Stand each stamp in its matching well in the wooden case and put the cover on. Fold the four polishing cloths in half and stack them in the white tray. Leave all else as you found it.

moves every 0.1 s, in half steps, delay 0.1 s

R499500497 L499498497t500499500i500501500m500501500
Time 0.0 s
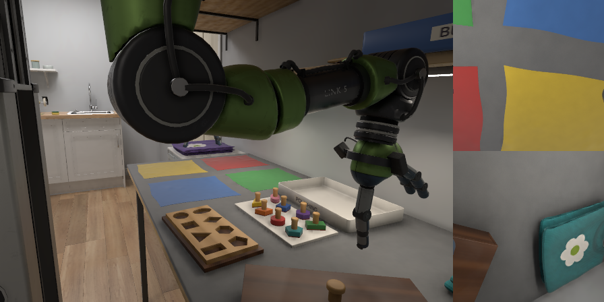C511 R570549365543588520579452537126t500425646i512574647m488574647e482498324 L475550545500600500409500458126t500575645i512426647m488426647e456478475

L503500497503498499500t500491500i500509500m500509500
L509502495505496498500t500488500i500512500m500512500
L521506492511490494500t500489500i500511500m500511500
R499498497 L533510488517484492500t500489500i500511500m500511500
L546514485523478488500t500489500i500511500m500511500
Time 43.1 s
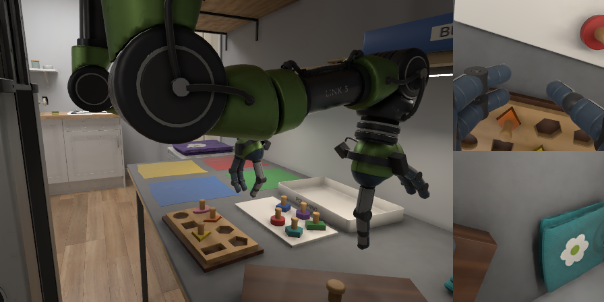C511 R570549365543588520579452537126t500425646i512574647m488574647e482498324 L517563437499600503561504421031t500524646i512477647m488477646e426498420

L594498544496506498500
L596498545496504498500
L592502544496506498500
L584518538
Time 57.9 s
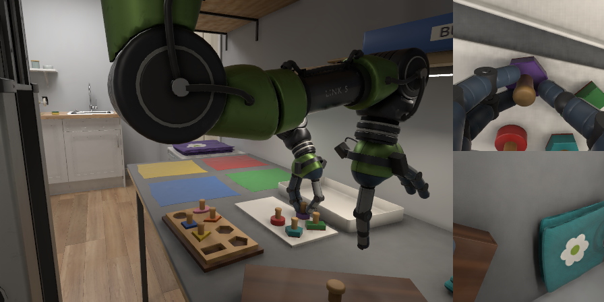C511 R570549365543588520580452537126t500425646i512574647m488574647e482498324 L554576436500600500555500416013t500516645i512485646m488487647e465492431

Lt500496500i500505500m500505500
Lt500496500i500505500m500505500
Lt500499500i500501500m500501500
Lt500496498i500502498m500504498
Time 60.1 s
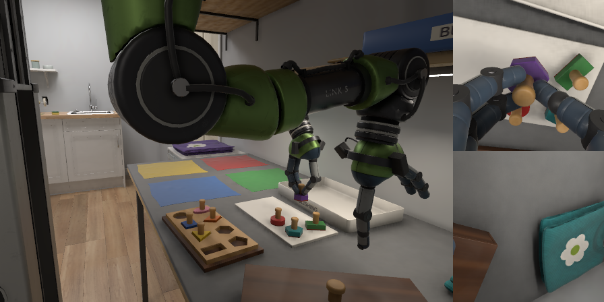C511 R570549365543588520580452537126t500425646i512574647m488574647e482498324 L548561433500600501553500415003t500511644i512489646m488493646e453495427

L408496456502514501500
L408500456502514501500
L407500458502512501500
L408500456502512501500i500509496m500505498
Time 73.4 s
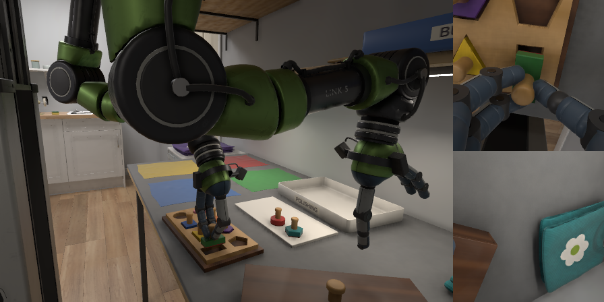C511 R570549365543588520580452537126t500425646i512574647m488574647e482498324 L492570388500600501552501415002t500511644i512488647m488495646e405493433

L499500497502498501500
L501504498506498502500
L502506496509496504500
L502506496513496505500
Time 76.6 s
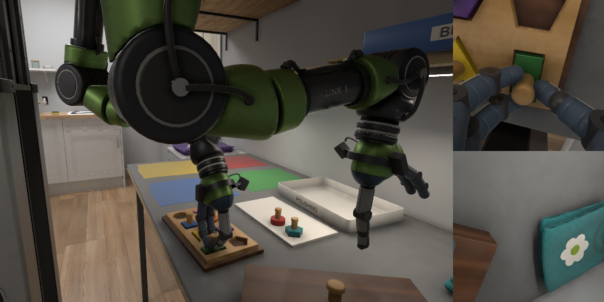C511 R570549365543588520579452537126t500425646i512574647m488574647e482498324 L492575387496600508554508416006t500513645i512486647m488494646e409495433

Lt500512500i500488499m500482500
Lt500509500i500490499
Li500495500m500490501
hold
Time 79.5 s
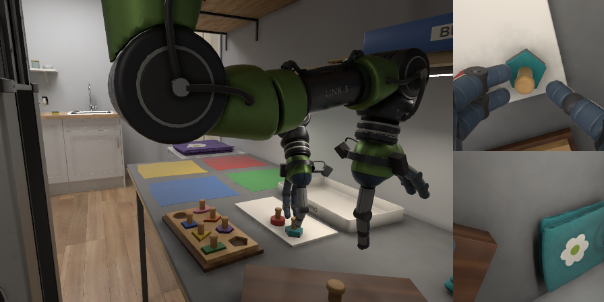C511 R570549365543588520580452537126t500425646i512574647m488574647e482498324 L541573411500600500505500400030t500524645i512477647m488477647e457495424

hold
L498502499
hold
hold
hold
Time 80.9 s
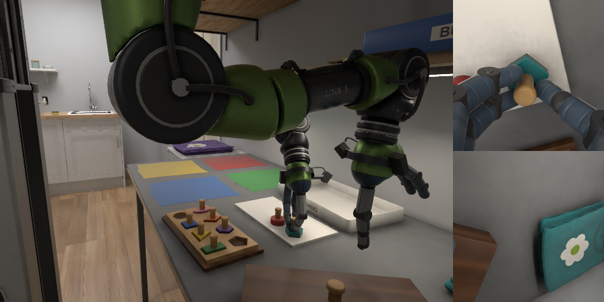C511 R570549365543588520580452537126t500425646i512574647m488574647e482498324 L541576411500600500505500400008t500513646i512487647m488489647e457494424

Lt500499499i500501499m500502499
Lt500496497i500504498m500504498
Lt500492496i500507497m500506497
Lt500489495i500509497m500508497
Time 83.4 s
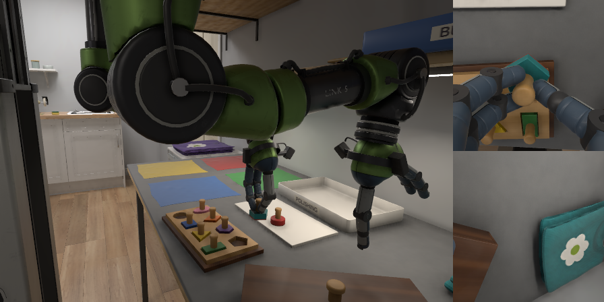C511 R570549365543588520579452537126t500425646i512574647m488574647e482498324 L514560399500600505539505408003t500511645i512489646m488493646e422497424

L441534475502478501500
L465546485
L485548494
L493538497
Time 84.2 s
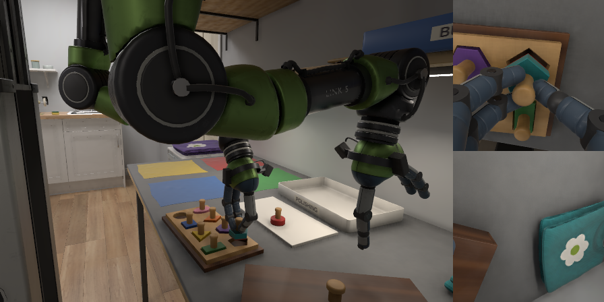C511 R570549365543588520580452537126t500425646i512574647m488574647e482498324 L506570396498600506548506413003t500511645i512489646m488493646e416496426

hold
Lt500491497i500510496m500505498
L498500499498500499500
L498502499
L498506499
L497508501498500499500
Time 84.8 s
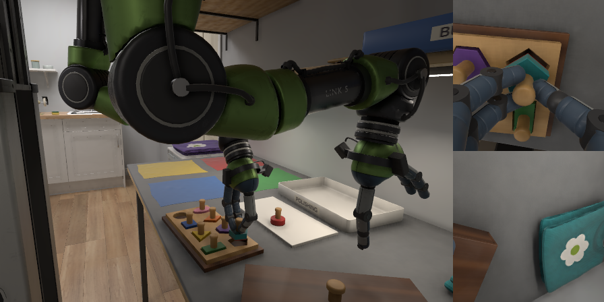C511 R570549365543588520580452537126t500425646i512574647m488574647e482498324 L506570396499600505548505412003t500511645i512489646m488493646e415496426

L500508500
L500508500
L498510499
L498510499
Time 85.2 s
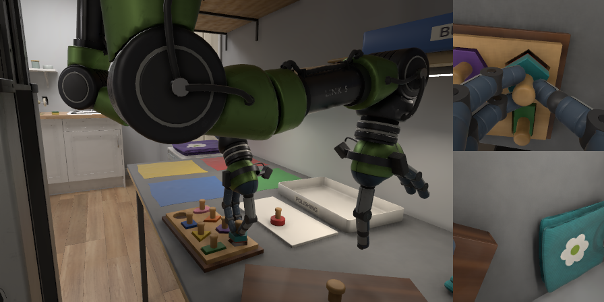C511 R570549365543588520579452537126t500425646i512574647m488574647e482498324 L506571396499600505548504412003t500511645i512489646m488493646e416496426

L498510499
L498508499
L498508499
L497508501
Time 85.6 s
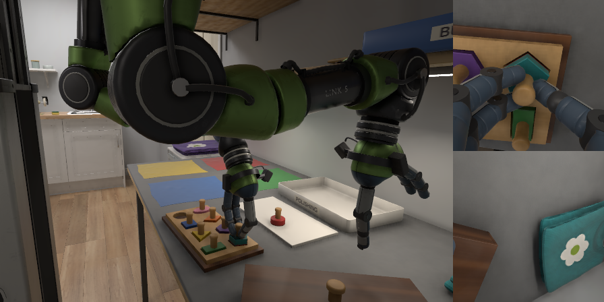C511 R570549365543588520580452537126t500425646i512574647m488574647e482498324 L506573396499600504548504412003t500511645i512489646m488493646e416496426

L498508499
L500506500
L500504500
L500504500
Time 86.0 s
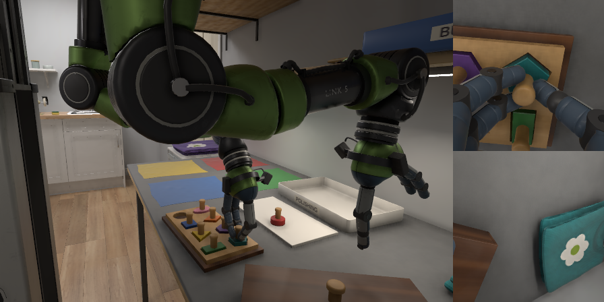C511 R570549365543588520580452537126t500425646i512574647m488574647e482498324 L506574396499600504548504412003t500511645i512489646m488493646e416497426

hold
L498504499
hold
L498504499
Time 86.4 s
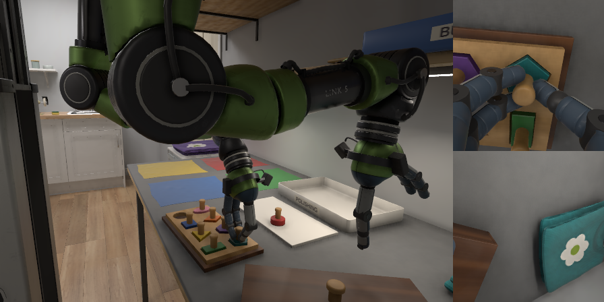C511 R570549365543588520579452537126t500425646i512574647m488574647e482498324 L506575396499600504548504412003t500510645i512489646m488493646e417497426

L498500499
hold
Lt500492497i500511495
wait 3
Lt500494498i500509497m500504499
Lt500498499i500503499m500501499
Lt500501500i500499500m500499500
Lt500502500i500498500m500498500
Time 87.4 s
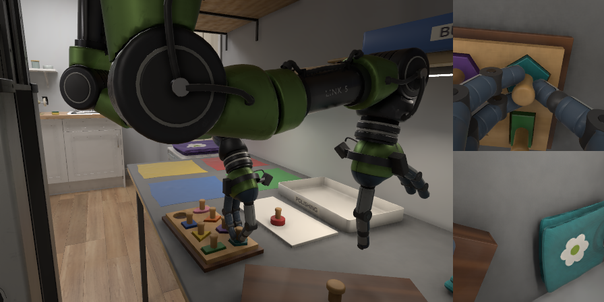C511 R570549365543588520580452537126t500425646i512574647m488574647e482498324 L506575396499600504548504412003t500511645i512488647m488492646e417497426

Lt500504500i500497500m500497500
Lt500505500i500496500m500495500
Lt500513501i500488500m500485500
Lt500515501m500483500
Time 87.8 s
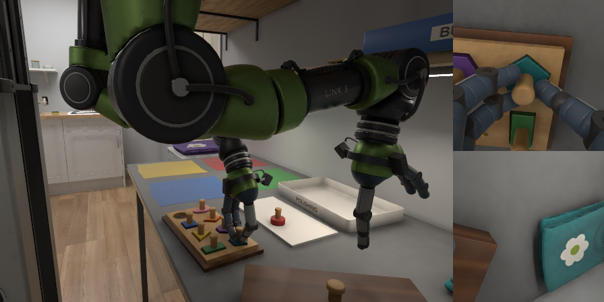C511 R570549365543588520580452537126t500425646i512574647m488574647e482498324 L506575396499600504548504412014t500516645i512482647m488487646e417497426

Lt500514501i500494500m500489500
L498498499t500504500i500499500m500496500
Lt500498500m500501500
hold
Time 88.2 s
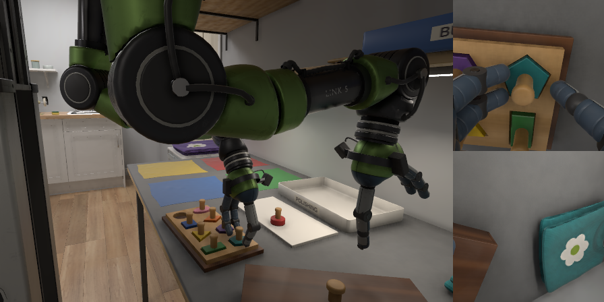C511 R570549365543588520580452537126t500425646i512574647m488574647e482498324 L506575396499600504548504412034t500527646i512476647m488476646e417497426

Li500501500
hold
hold
L497490501
L497476501
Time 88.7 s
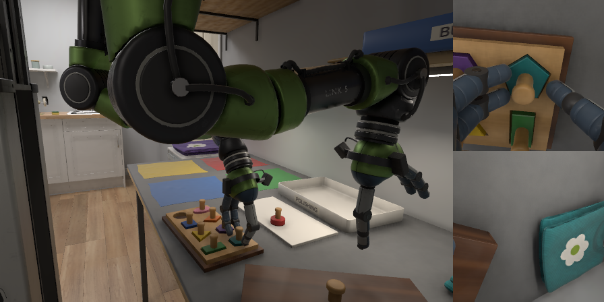C511 R570549365543588520580452537126t500425646i512574647m488574647e482498324 L506575396499600504548504412030t500524646i512477647m488477646e417497426

L497454501
L502440505
L515438521
L531448539498500499500
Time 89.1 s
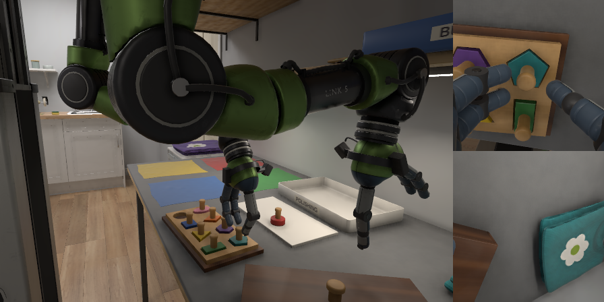C511 R570549365543588520579452537126t500425646i512574647m488574647e482498324 L507567397499600504548504412030t500524646i512477647m488477646e415496426

L546468554
L556484563496502498500
L561494567
L562498568498502499500
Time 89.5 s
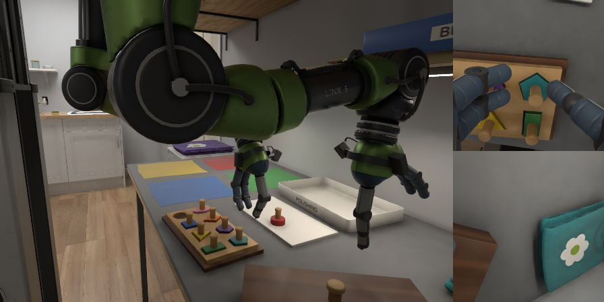C511 R570549365543588520580452537126t500425646i512574647m488574647e482498324 L515563406500600502548502412030t500524646i512477647m488477646e421497423

L562500568498502499500
L562500568
L562500568498502499500
L561504567498502499500
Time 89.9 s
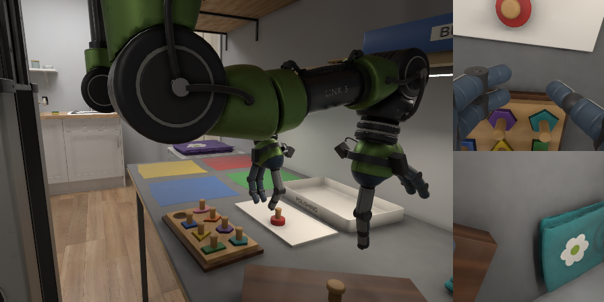C511 R570549365543588520580452537126t500425646i512574647m488574647e482498324 L526563417500600501547501412030t500524646i512477647m488477646e432498422

L551522559
L540544545
L523558527
L510560513
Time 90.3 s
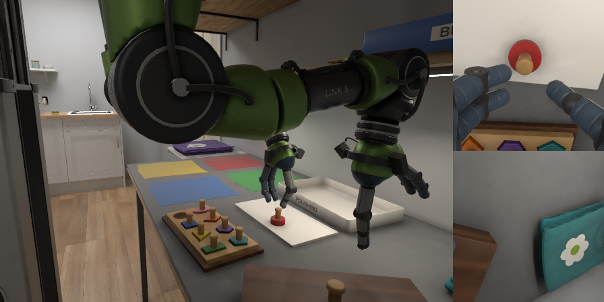C511 R570549365543588520580452537126t500425646i512574647m488574647e482498324 L533567425500600500546500411030t500524646i512477647m488477646e440498424

L501548503
L498534499
L498518499
hold
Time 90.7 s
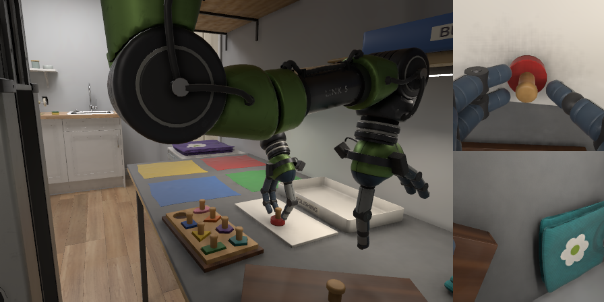C511 R570549365543588520579452537126t500425646i512574647m488574647e482498324 L534575426500600500546500411030t500524646i512477647m488477646e444497425

hold
hold
Lt500496500i500504500m500503500
Lt500495500i500505500m500504500
Lt500495500i500505500m500504500
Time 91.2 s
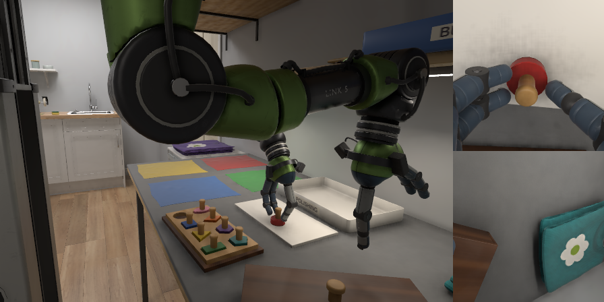C511 R570549365543588520580452537126t500425646i512574647m488574647e482498324 L534576426500600500546500411025t500521646i512480647m488479646e444497425

Lt500495500i500505500m500504500
Lt500495500i500505500m500504500
Lt500495500i500505500m500504500
Lt500495500i500505500m500504500
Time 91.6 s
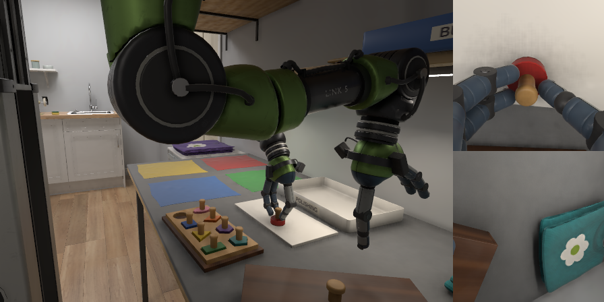C511 R570549365543588520580452537126t500425646i512574647m488574647e482498324 L534576426500600500546500411014t500516646i512485647m488483646e444497425

Lt500495500i500505500m500504500
Lt500495500i500505500m500504500
Lt500499500i500503500m500504501
Li500500499m500505500
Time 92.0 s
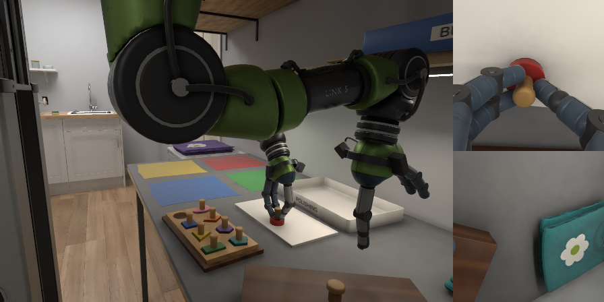C511 R570549365543588520580452537126t500425646i512574647m488574647e482498324 L534576426500600500546500411007t500512646i512489647m488487647e444497425

Lt500495498i500504498m500502499
Lt500490496i500506497m500504497
hold
Lt500492497m500505498
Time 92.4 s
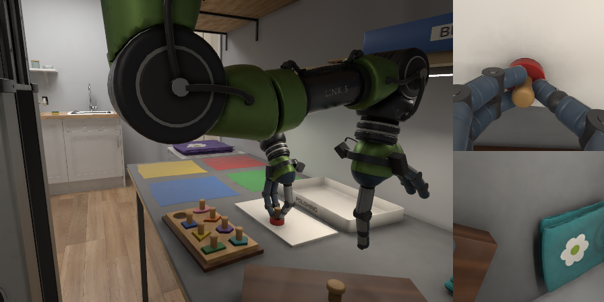C511 R570549365543588520580452537126t500425646i512574647m488574647e482498324 L534576426500600500546500411004t500510645i512490646m488487646e444497425

Lm500506498
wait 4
L498488499
L498474499
L498450499
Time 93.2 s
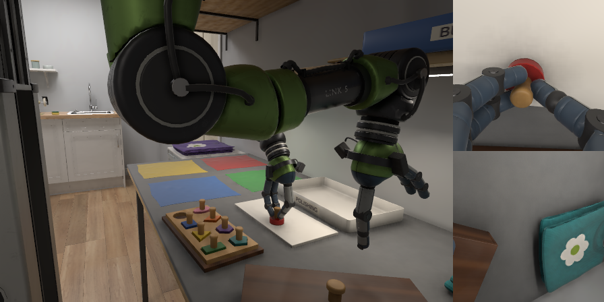C511 R570549365543588520580452537126t500425646i512574647m488574647e482498324 L534575426500600500546500411004t500509645i512490646m488487646e443497425

L496432500
L480424502
L457428504
L429452503499498502500i500506498m500508497
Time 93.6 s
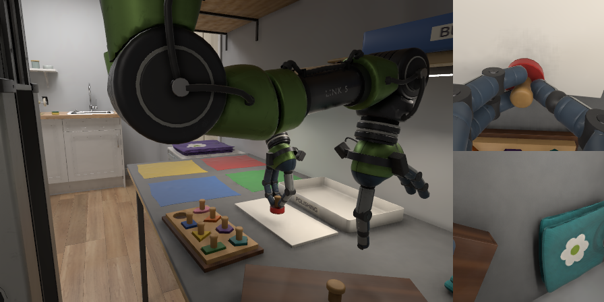C511 R570549365543588520580452537126t500425646i512574647m488574647e482498324 L533566426501600500546500411004t500509645i512490646m488487646e441497424

L412474504t500493497
L400492505501498503500t500492496i500507498m500509496
L395498506501498503500t500492497i500506498m500508497
L395500506t500494498i500504499m500507498
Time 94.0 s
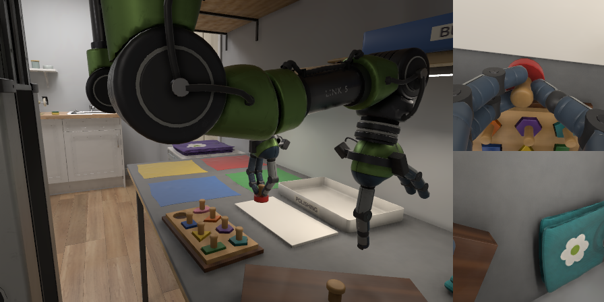C511 R570549365543588520579452537126t500425646i512574647m488574647e482498324 L519560427500600500547500412003t500509645i512491646m488487646e425498421

L396500504501498503500
L396500504503498503500
L394500503m500507497
L394500505504498502500
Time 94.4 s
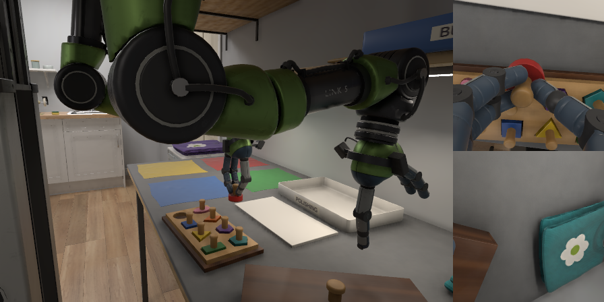C511 R570549365543588520579452537126t500425646i512574647m488574647e482498324 L502560428499600501548502412004t500510645i512491646m488487647e411495415

L394500505502496501500
L394500505
L396500504501498503500
L399506503503498503500
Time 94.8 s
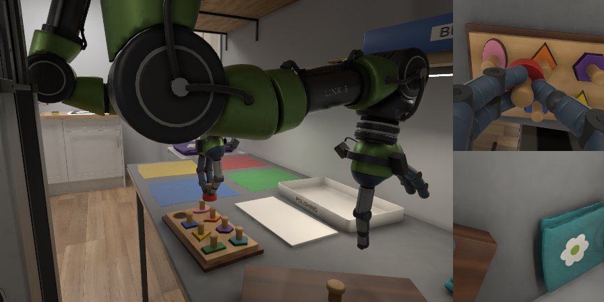C511 R570549365543588520579452537126t500425646i512574647m488574647e482498324 L485560429498600502549502413004t500510645i512491646m488488646e398490406

L405516503
L429534503
L456548501
L480548500
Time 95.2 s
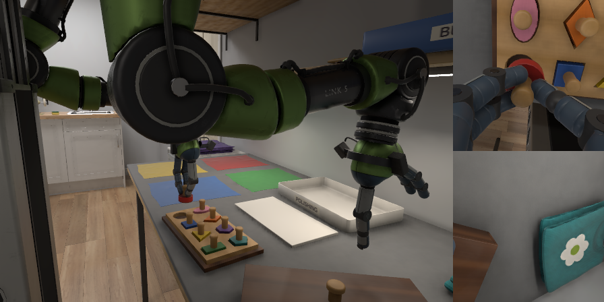C511 R570549365543588520579452537126t500425646i512574647m488574647e482498324 L470563429497600503550504414004t500510645i512491646m488488646e394486396

L494538499
L499522502
L500510500
hold
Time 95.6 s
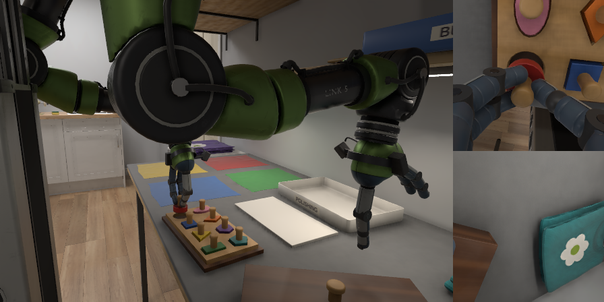C511 R570549365543588520579452537126t500425646i512574647m488574647e482498324 L469569430497600503550504414004t500510645i512491646m488488646e395486396

hold
hold
L498500499
L498502499501500498500
L496506498500500496500
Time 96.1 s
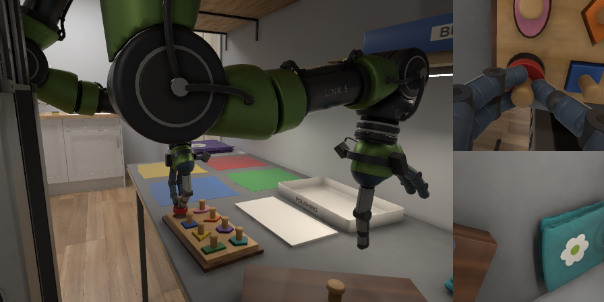C511 R570549365543588520579452537126t500425646i512574647m488574647e482498324 L469570430497600503550504414004t500510645i512491646m488488646e395486396

L496508498501500494500
L496508498
L498508499
L498508499
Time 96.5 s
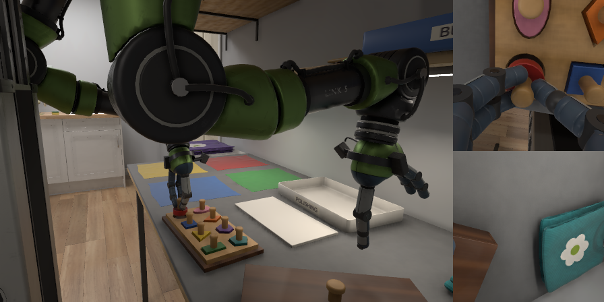C511 R570549365543588520579452537126t500425646i512574647m488574647e482498324 L469571429500600503550503414004t500510645i512491646m488488646e395486395

L498510499
L498510499
L498510499
L500508500
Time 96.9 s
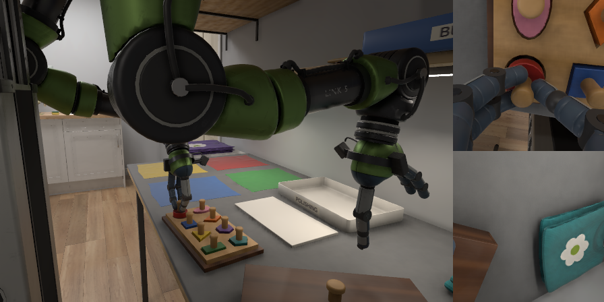C511 R570549365543588520579452537126t500425646i512574647m488574647e482498324 L469573429500600503550503414004t500510645i512491646m488488646e395486395

L500508500
L498508499
L498508499
hold
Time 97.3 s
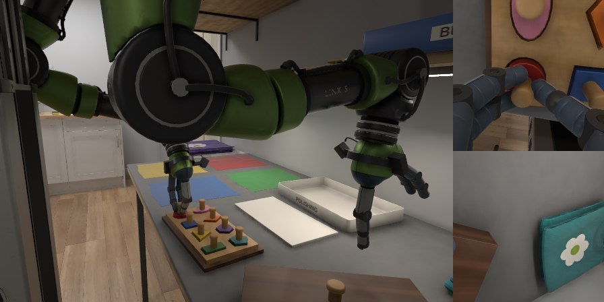C511 R570549365543588520579452537126t500425646i512574647m488574647e482498324 L469574429500600503550503413004t500510645i512491646m488488646e395486396

L498504499
L498504499
L498504499
L498504499
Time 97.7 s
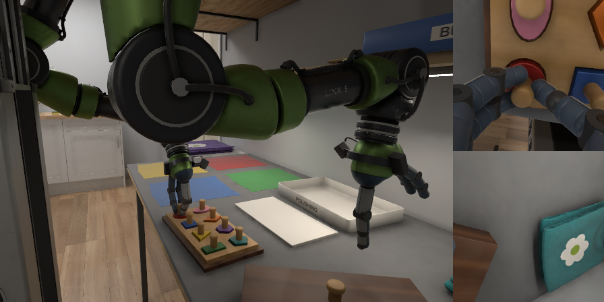C511 R570549365543588520579452537126t500425646i512574647m488574647e482498324 L469575429500600503550503414004t500510645i512491646m488488646e395486396

L498504499
L498500499t500492496i500505498m500509496
Li500506498
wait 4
Li500505498m500508497
Lt500497499i500502499m500504499
Lt500501500i500499500m500499500
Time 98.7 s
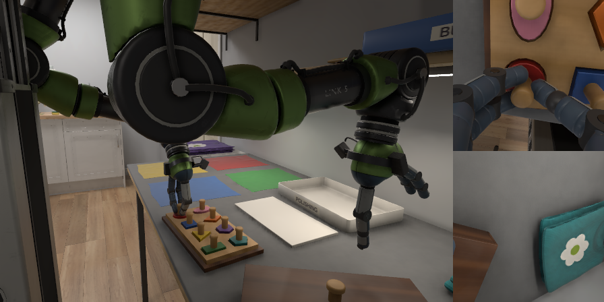C511 R570549365543588520579452537126t500425646i512574647m488574647e482498324 L469575429500600503550503414004t500510645i512491646m488488646e395486396

Lt500502500i500498500m500498500
Lt500503500i500497500m500497500
Lt500504500i500496500m500496500
Lt500511500i500488500m500490500
Lt500514500i500486500m500490500
